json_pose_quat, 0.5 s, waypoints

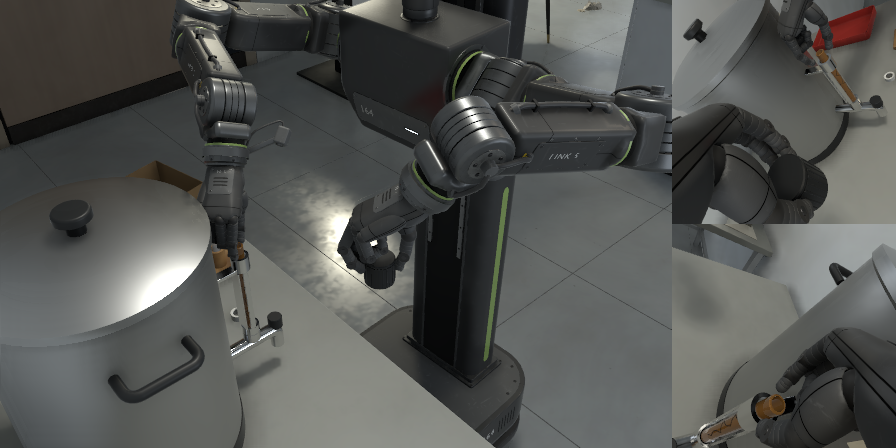R 559 118 268, 0 0 -100, 75 66 0, 16, tips 13 20 104, 13 59 106, 5 37 62, -8 34 55, -18 33 50. L 503 352 342, 0 0 -100, -66 75 0, 31, tips 13 -17 104, 20 -60 105, 4 -61 105, -9 -36 47, -18 -35 43. Base. Camera 957 815 875, -52 -62 -59, -74 67 -4
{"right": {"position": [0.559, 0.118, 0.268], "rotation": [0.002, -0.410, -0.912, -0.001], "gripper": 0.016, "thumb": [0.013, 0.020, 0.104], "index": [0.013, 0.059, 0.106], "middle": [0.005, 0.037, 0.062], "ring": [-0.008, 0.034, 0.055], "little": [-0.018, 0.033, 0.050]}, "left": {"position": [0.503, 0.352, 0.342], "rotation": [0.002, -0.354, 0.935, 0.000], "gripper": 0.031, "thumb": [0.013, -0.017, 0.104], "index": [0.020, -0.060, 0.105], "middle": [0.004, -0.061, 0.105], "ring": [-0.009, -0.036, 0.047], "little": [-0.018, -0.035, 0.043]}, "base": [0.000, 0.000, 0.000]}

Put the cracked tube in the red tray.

{"right": {"position": [0.559, 0.118, 0.266], "gripper": 0.007, "thumb": [0.013, 0.025, 0.104], "index": [0.013, 0.053, 0.106], "middle": [0.005, 0.037, 0.063], "little": [-0.018, 0.032, 0.050]}, "left": {"gripper": 0.016, "thumb": [0.014, -0.032, 0.100], "index": [0.019, -0.053, 0.104], "middle": [0.004, -0.055, 0.103]}}
